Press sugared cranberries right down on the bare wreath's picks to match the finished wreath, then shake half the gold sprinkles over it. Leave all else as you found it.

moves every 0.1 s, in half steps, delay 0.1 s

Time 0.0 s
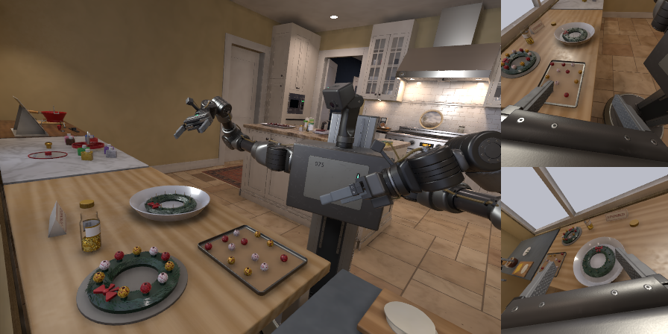C515 R440538499480540411411531534110e479553600 L553556397432556547567522571110e656548364

hold
R500498500 L500498500
R500492500e500492500 L500492500e500492500
R500482500e500482500 L500482500e500482500
R500472500e500474500 L500474500e500474500
R502466501e500468500 L502466501e500468500
R500458500e498460499 L500458500e500460500
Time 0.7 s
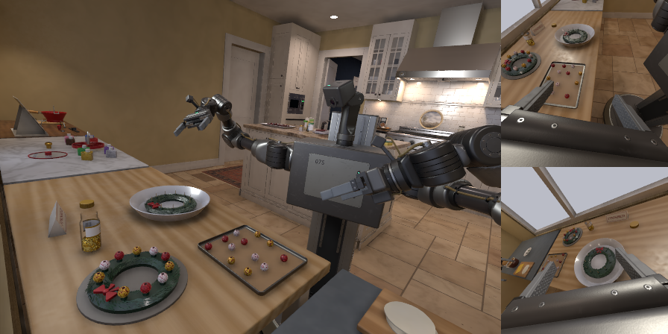C515 R440534499480540411411531534110e479550600 L553553397432556547567522571110e656545364

R500452500e496454499 L500450500e498452499
R500450500e498452499 L500450500e500452500
R500452500e500454500 L500452500e500454500
R500458500e500460500 L500460500e500460500
R500464500e500464500 L500464500e500464500
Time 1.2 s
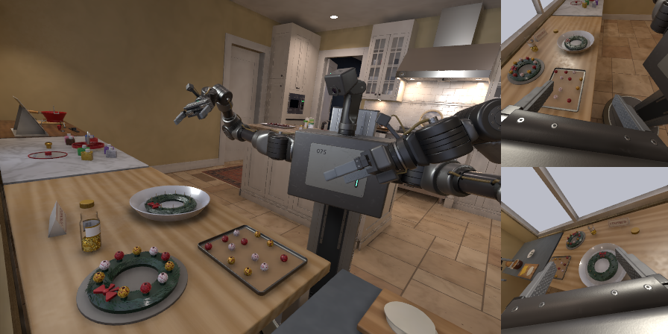C515 R440522499480540411411531534110e479538599 L553541397432556547567522571110e656533364

R500466500e500466500 L500466500e500466500
R500464500e500464500 L500464500e500466500
R502466501e500466500 L502466501e500466500
R502462501e500462500 L502460501e500460500
R500456500e500456500 L500456500e500456500
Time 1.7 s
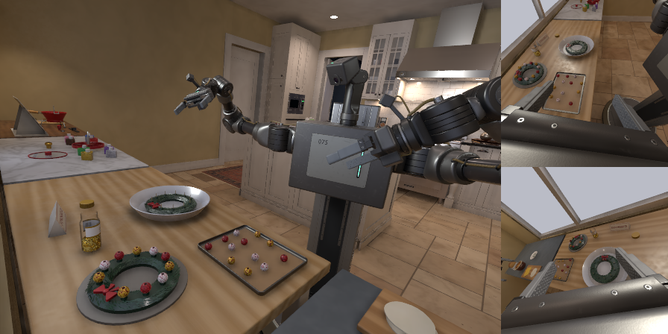C515 R440513499480540411411531534110e479529599 L553532397432556547567522571110e656524364

R500454500e500454500 L500456500e500456500
R500454500e500454500 L500456500e500456500
R500456500e500456500 L500456500e500456500
R500458500e502458501 L501458498e502456501
R500462500e502462501 L500462500e500462500
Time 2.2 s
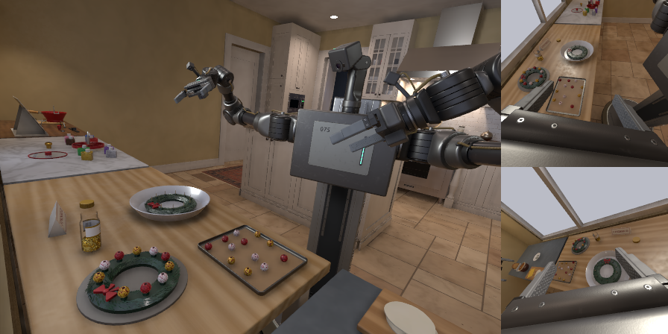C515 R440502499480540411411531534110e479518599 L553520397432556547567522571110e656513364

R500466500e500466500 L500466500e500466500
R500464500e498466499 L500464500e500466500
R501466498e500466500 L500466500e500466500
R502468501e500468500 L502466501e500468500
R502466501e500466500 L502466501e500466500
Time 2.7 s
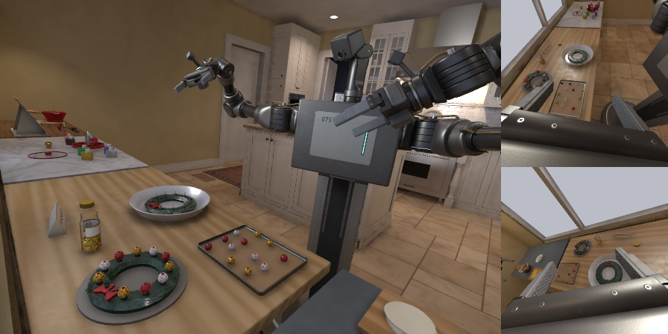C515 R440492499480540411411531534110e479508599 L553511397432556547567522571110e656503364

R500462500e500462500 L500464500e500462500
R500460500e500460500 L500462500e500460500
R500456500e500456500 L500456500e500456500
R500456500e500456500 L500456500e500456500
R500456500e500456500 L500454500e500456500
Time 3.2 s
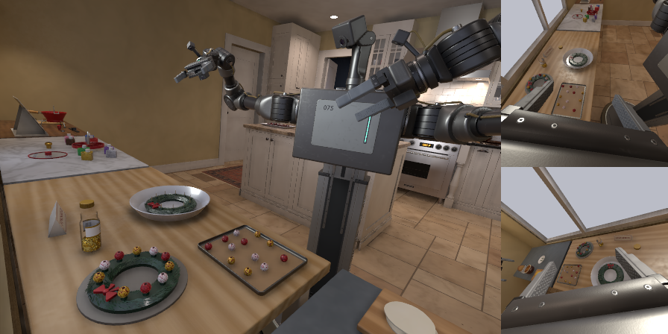C515 R440483499480540411411531534110e479499599 L553501397432556547567522571110e656494364

R500458500e500458500 L500458500e500458500
R500458500e500458500 L500458500e500458500
R500458500e500458500 L500458500e500458500
R502458501e500458500 L502458501e500458500
R502458501e502456501 L502458501e502458501
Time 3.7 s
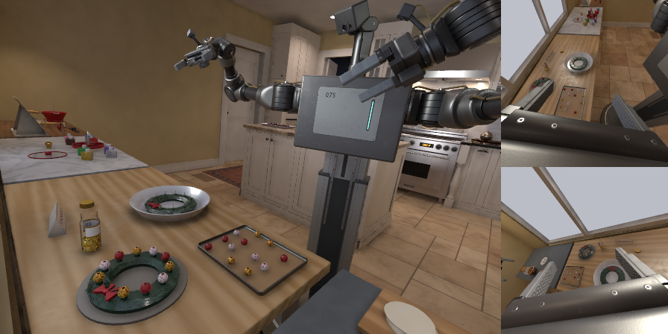C515 R440472499480540411411531534110e479488599 L553490397432556547567522571110e656483364

R500462500e502460501 L500464500e503462499
R500470500e503466503 L501470498e503466499
R500478500e501476503 L501478498e503478499
R500488500e502488501 L500488500e498488499
Le500496500
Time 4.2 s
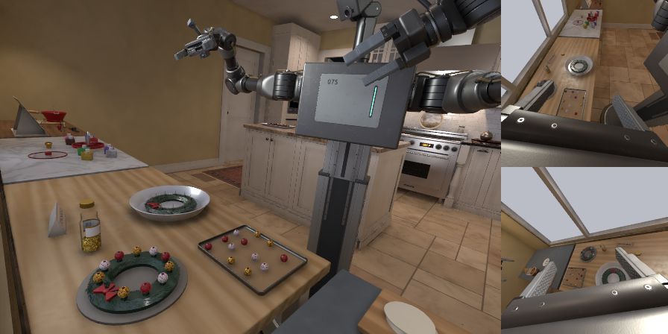C515 R440463499480540411411531534110e480478600 L553482397432556547567522571110e656473364

hold
hold
hold
R503512486502500501500
R506528468504498501493
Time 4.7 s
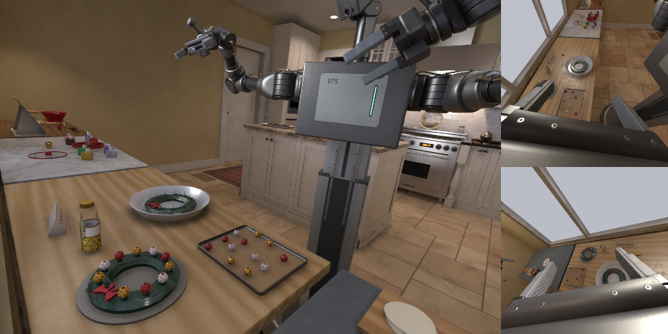C515 R440463499480540411411531534110e479478600 L553481397432556547567522571110e656473364

R508548447508496501500
R510562431510496502492
R511572421510496502500
R515576418512496502494
R518576421512496502500
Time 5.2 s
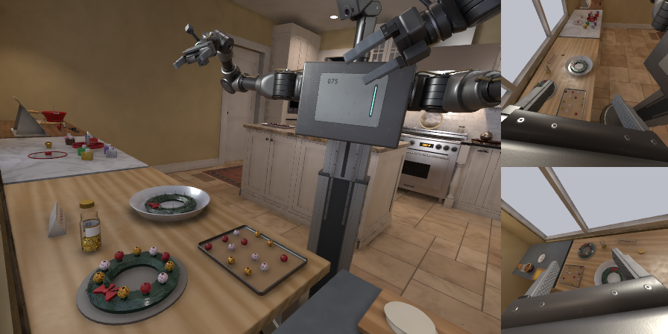C515 R442475485482546413410528534099e473478594 L553481397432556547567522571110e656473364

R520578420512496502494
R524578421513496501500
R526578422513494501494
R530578424514494503500
R533576427514496503494
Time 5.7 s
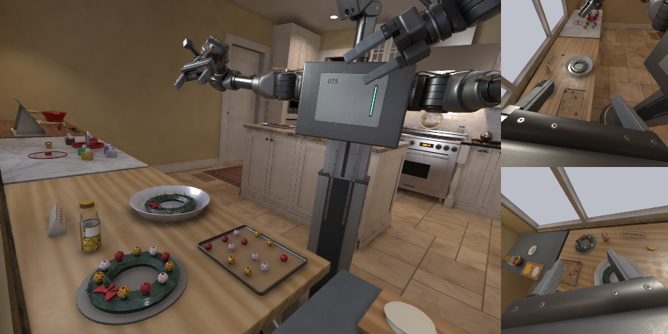C515 R447495465485555418408523533081e459477580 L553481397432556547567522571110e656473364

R539578427514496503500
R542578430514494503494
R548578433514494503500
R551576436515496501493e460524377
R554576437515496501500e467526374
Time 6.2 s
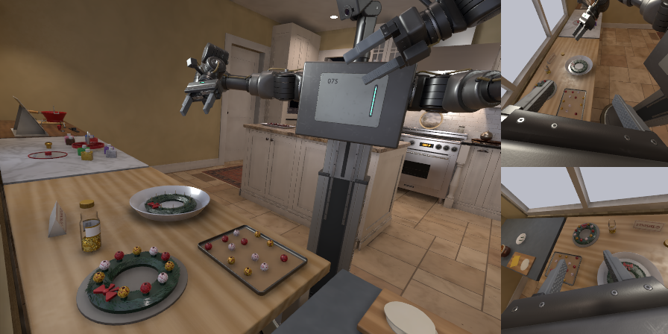C515 R457516446487564425406516531069e444483554 L553481397432556547567522571110e656473364

R557574441516494504493
R565576444516494504500e484524365
R568572447514494503494e495506369
R573570451516494502500e503492364
R575570456516494502493e514480364
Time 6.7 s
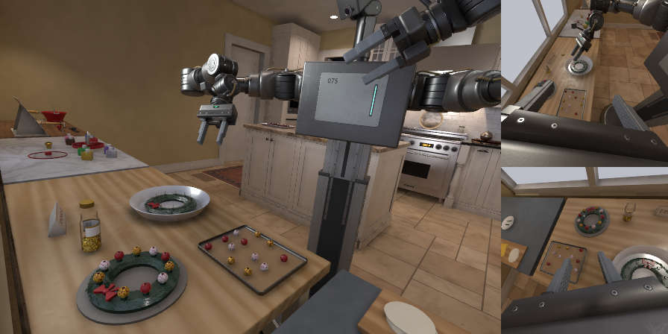C515 R473535431489573433405511528049e439488521 L553481397432556547567522571110e656473364

R580568458516494502500e524468359
R584568462516494504493e536462351
R587564465516494504500e553462351
R588566472516494502494e563476359
R589558476515494501500e574476365
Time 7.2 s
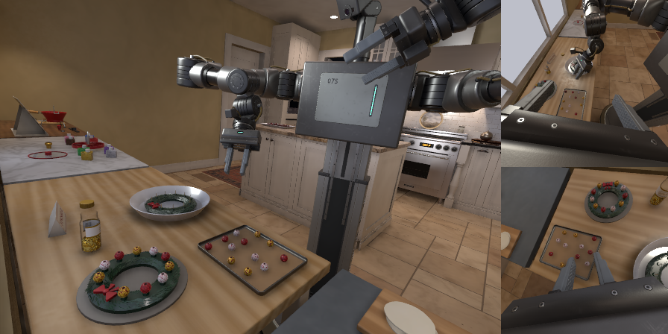C515 R493553420490582443403504524035e446481484 L553481397432556547567522571110e656473364

R583552480514496503500e582482384
R565540487510496502500e567492410
R544526491508498501500e545508445
R520514497e521510474
R507502498500498500497e507500494
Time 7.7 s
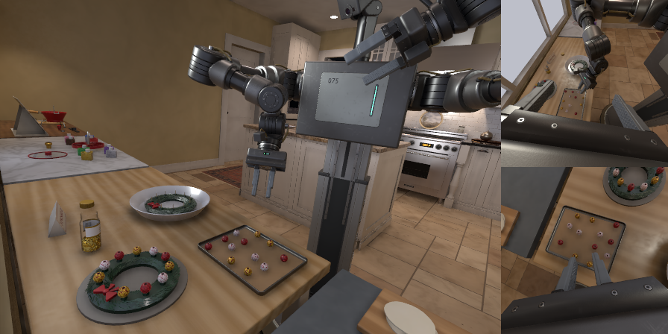C515 R511565416490587452402500521029e463479458 L553482397432556547567522571110e656473364

hold
hold
hold
hold
hold
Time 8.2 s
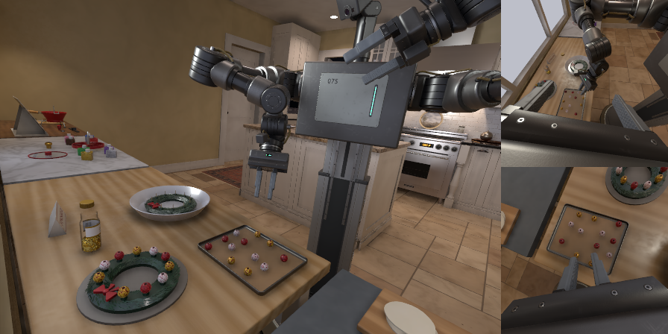C515 R512565415490587452402500520026e464479457 L553481397432556547567522571110e656473364

hold
R491510490500502500500
R482522474
R471536454500504500500
R463548441498506499500
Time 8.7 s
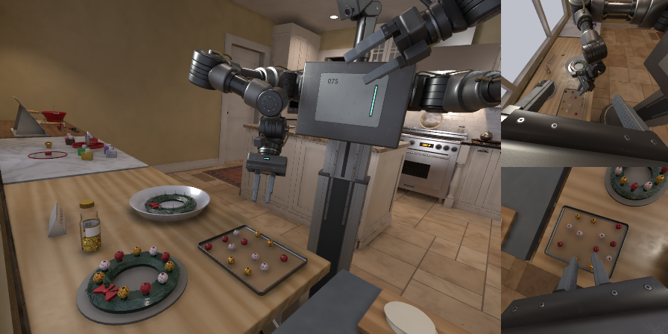C515 R510568412490587452402500521026e463481458 L553481397432556547567522571110e656473364

R458556432498506499500
R455558429497506501500
R454556431497506501500e502538501
R459552435497506501500
R468538449
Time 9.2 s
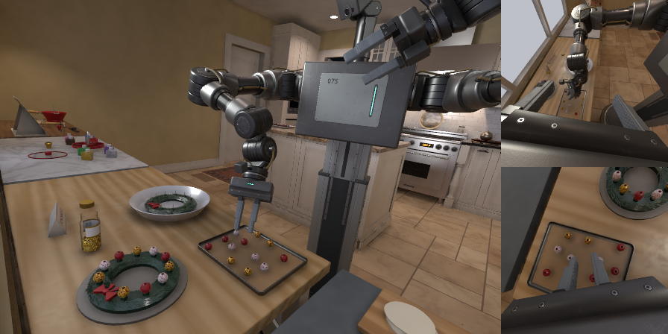C515 R499583395487587452404500526026e462493460 L553481397432556547567522571110e656473364

R481526467498502499500
R491512484
R497504497498502499500
R500500500
hold
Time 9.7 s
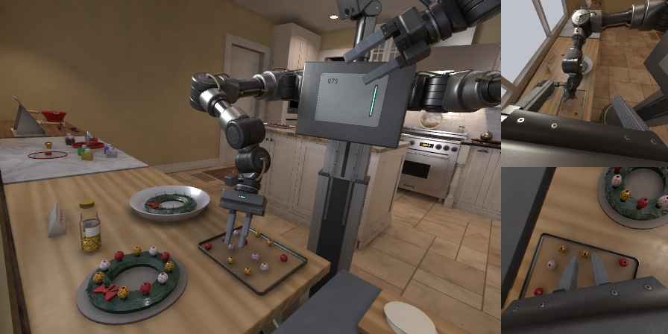C515 R495587389486586451404500528026e463498459 L553481397432556547567522571110e656473364

hold
R498522489
R493542478
R495546481
R496532488
R498516495
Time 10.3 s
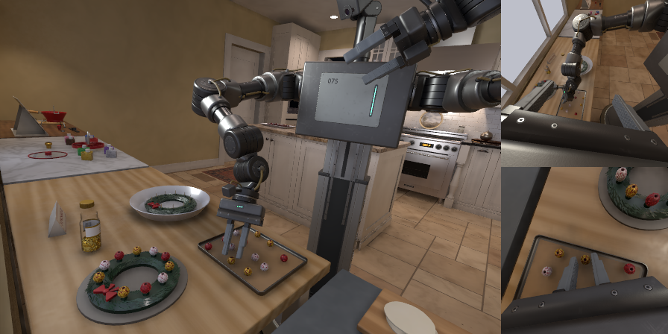C515 R494594385486586452404500528026e465502458 L553481397432556547567522571110e656473364

hold
hold
R500500500500500500497
R500500500
hold
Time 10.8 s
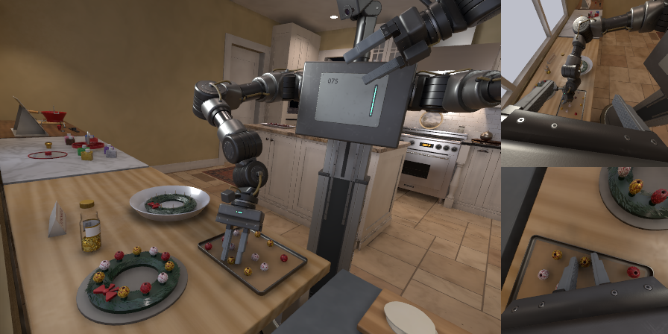C515 R494596385486586451404500528025e466504458 L553481397432556547567522571110e656473364

R502498501500500500497
hold
R500500500500500500497
hold
hold
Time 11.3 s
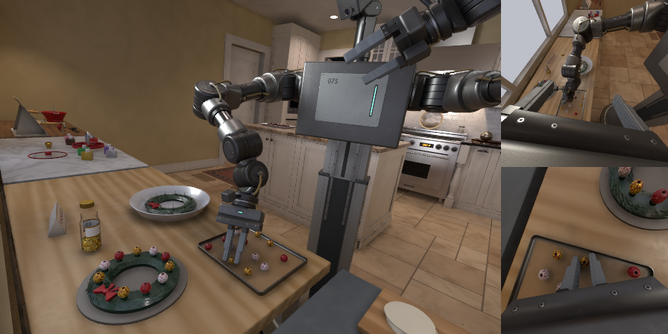C515 R494596385486586451404500528018e466504458 L553481397432556547567522571110e656473364

R499498502
R499480502
R496458505500500500497
R483434517
R467424535500504500500
R447444554500516500500e456452543
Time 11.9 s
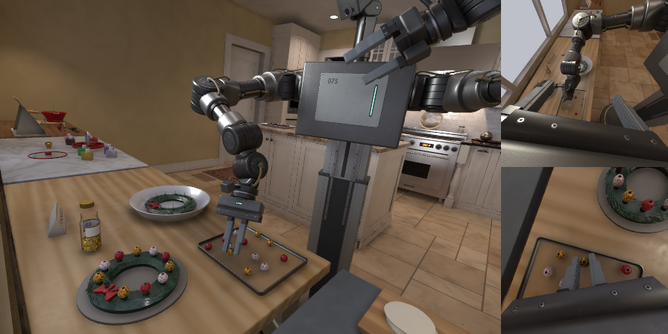C515 R493588386486586451404500528018e463499460 L553481397432556547567522571110e656473364

R431472572500526500500
R423492584500530500500
R417496586500530500500
R416496590502530501500
R416496590500530500500
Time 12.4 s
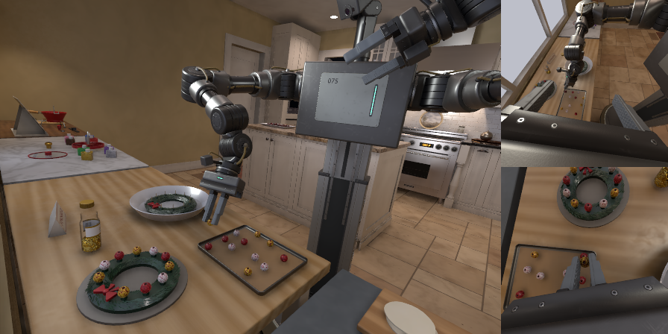C515 R476580404476586455412500547018e451492475 L553481397432556547567522571110e656473364

R416498590500530500500e465488579
R417498588502530501500
R422498586502532501500
R425502583500532500500
R426506581500524500500
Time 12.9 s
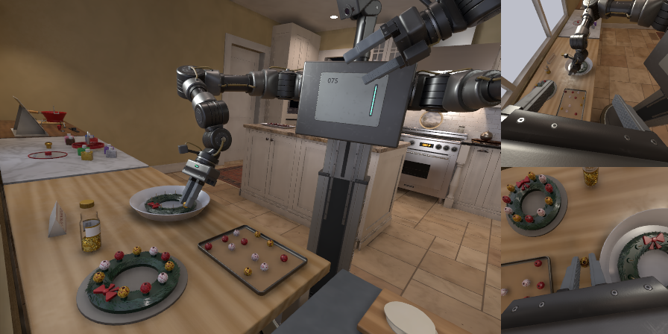C515 R454580427465586463428500569018e443490494 L553481397432556547567522571110e656473364

R429508578500514500500
R444508562500508500500
R462506543
R481502521502502501500
R493500506
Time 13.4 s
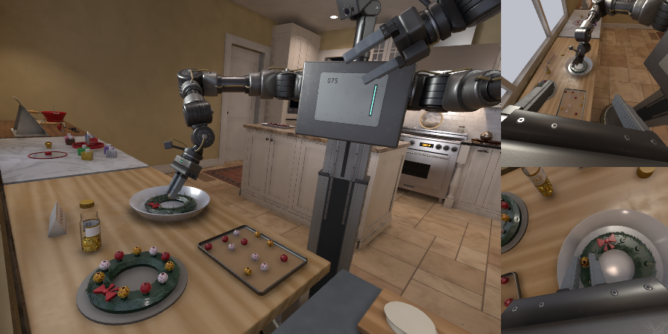C515 R439581444461586468437501578018e439490514 L553481397432556547567522571110e656473364

hold
hold
hold
R476512495e497500503
R457524490e500504500
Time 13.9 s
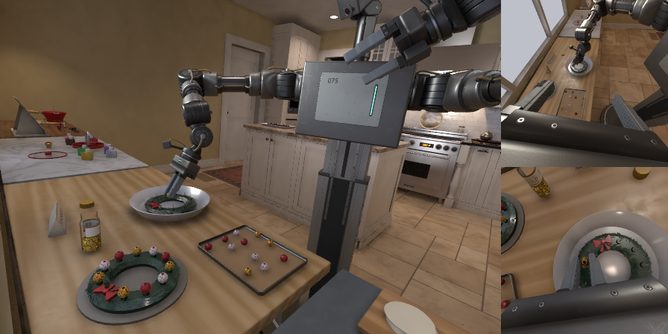C515 R438581445460586469438500578018e439490515 L553481397432556547567522571110e656473364

R463526490
R485522494
R498524499
R501526503498500499508
R501518503
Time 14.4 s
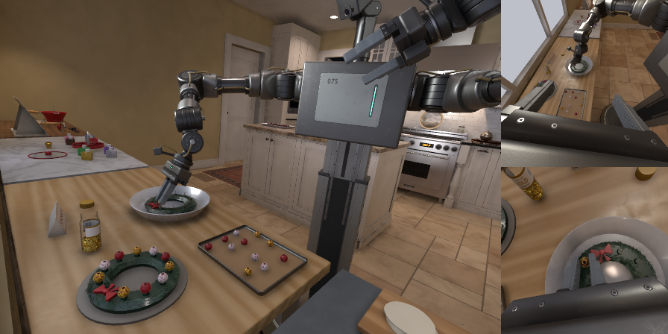C515 R431588443461586469438500578018e439492514 L553481397432556547567522571110e656473364

hold
hold
R500496500
R500478500
R501460496
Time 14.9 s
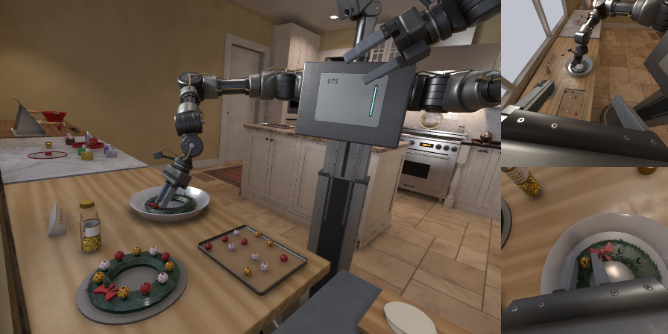C515 R432590443461586468438501578026e439494515 L553481397432556547567522571110e656473364

R510466485
R515486472
R513508477
R504516491
R500518500
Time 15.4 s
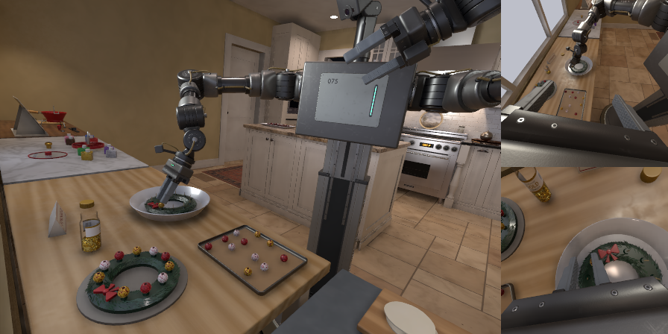C515 R434585439461586468438501578026e439492511 L553481397432556547567522571110e656473364

R499516502
R501512503
R501512503502500501500
hold
hold
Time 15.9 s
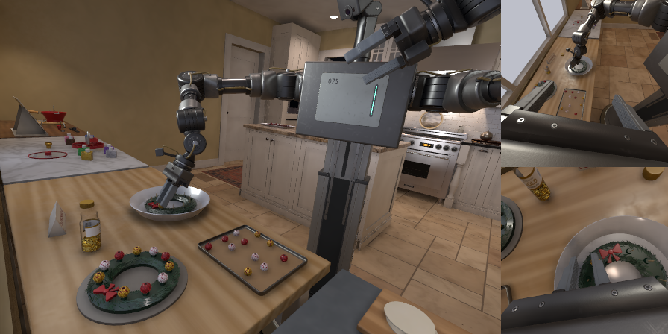C515 R434587439460586468438500578026e440493510 L553481397431556547567523571110e656473364

hold
R504490501
R511472498501498498500
R536462480499490497500
R567468466501480498500e502480467
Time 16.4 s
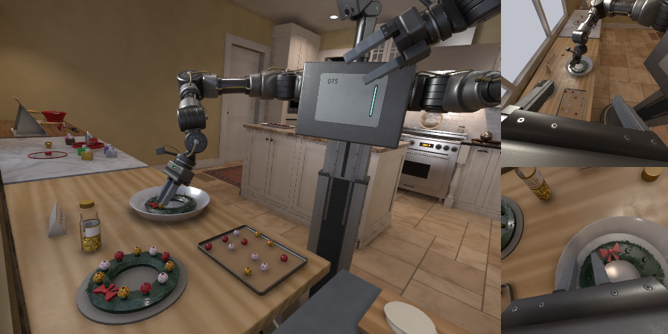C515 R435584439460586468437499578026e439492510 L553481397432556547567522571110e656473364

R593484454501472498500e510488446
R606500449501468498500
R611510446503466499500
R610510448503466499500
R605510451501464498500
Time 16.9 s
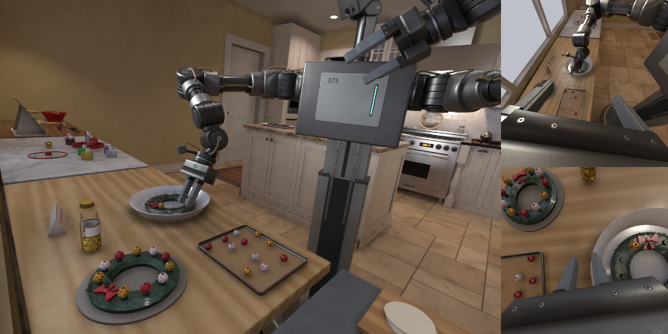C515 R457581428470587461421500561026e442491497 L553481397432556547567522571110e656473364

R598512452500466500500e522516438
R595520455500474500500e535518426
R592526456501486498500e541520417
R576526465501494498500
R552520477500496500500
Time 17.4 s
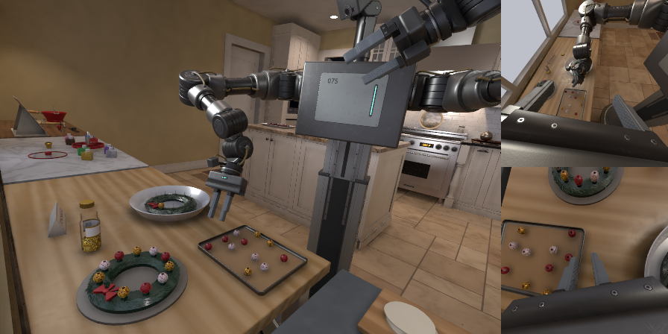C515 R483586416481587455408500540026e450495479 L553481397432556547567522571110e656473364

R525510490
R508502497
hold
hold
hold
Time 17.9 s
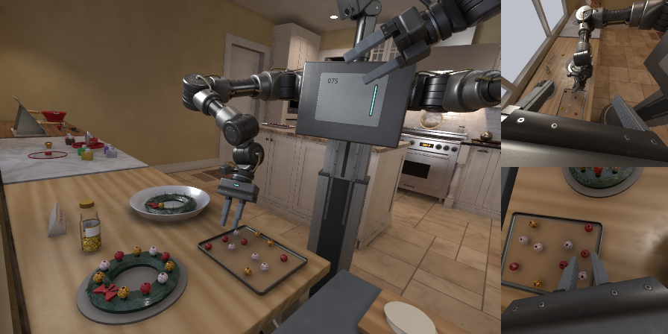C515 R489588413481587455408500538026e454498472 L553481397432556547567522571110e656473364

R494520487
R488538476
R489542479
R494530489
R499516497
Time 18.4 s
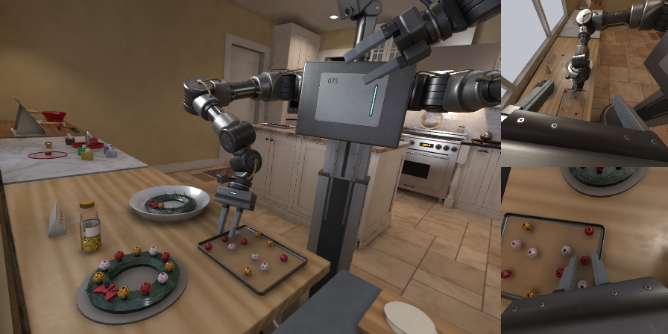C515 R488594409481587455408500538026e455502472 L553481397432556547567522571110e656473364

hold
hold
R500500500500498500497
R498500499
R498500499500500500500
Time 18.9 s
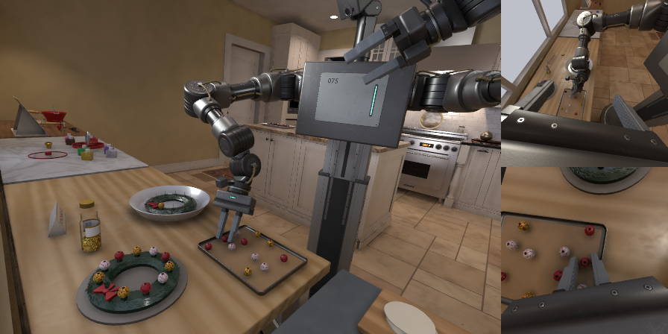C515 R488596409482587455407500538026e455504472 L553481397432556547567522571110e656473364

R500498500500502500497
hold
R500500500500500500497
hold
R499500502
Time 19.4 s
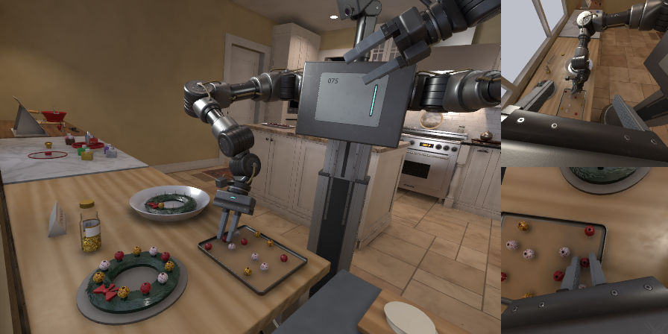C515 R488596408481587455408500538018e455503472 L553481397432556547567522571110e656473364

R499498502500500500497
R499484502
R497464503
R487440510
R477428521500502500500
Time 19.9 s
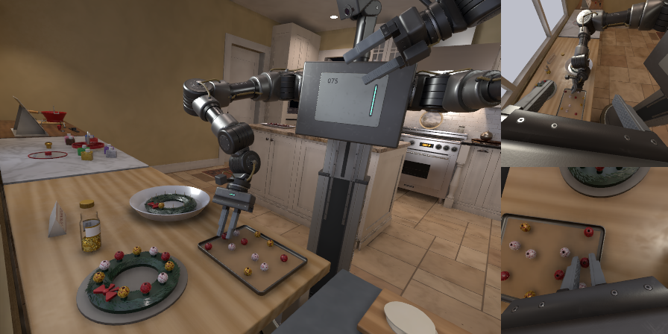C515 R487593409482587455408500538018e454501473 L553481397432556547567522571110e656473364

R458442535500512500500e476448529
R444466549500524500500e476464536
R429486561500532500500
R420494568500534500500
R419500571502534501500
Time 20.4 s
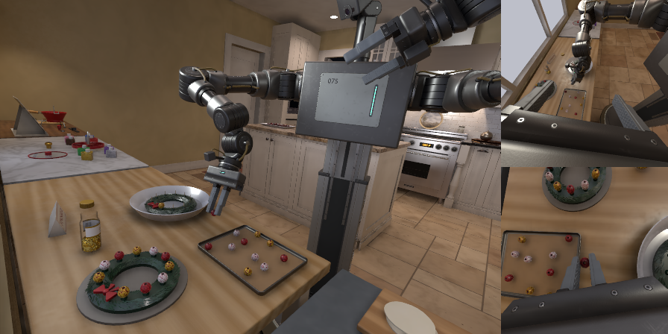C515 R476581419475587458414500551018e448492482 L553481397432556547567522571110e656473364

R419500571502534501500
R425500567500532500500
R431502563500528500500e482494564
R431506561500518500500e484494575
R433508558500510500500e485494582
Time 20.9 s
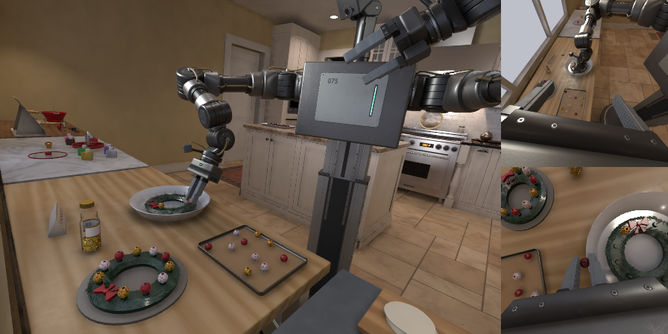C515 R456581436465587466431500573018e441490499 L553481397432556547567522571110e656473364

R446508550502506501500e488502570
R465504534500504500500e496502548
R483502515
hold
hold
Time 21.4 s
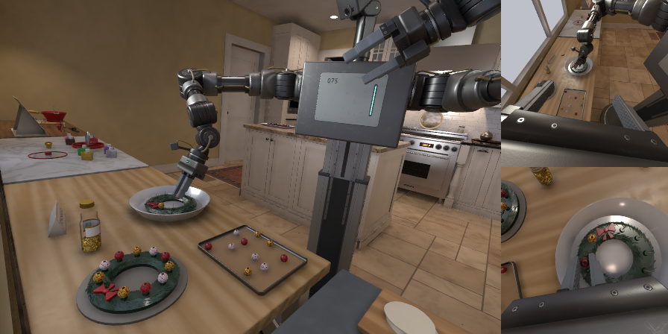C515 R444582447463587469436501577018e439490514 L553481397432556547567522571110e656473364

hold
R500500500
R493504495
R482514485
R479518481
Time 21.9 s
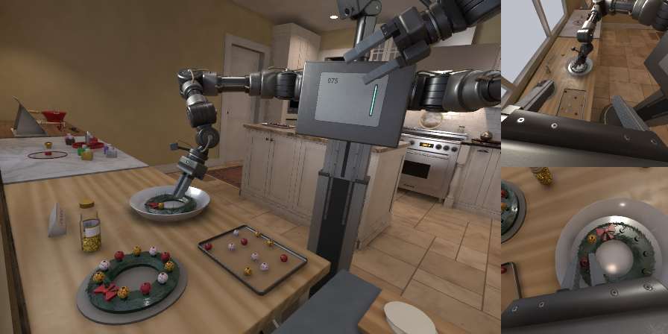C515 R444583446463587469436500577018e439490514 L553481397432556547567522571110e656473364

R487520489
R497522497
R499526502
R499522502499500502508
hold
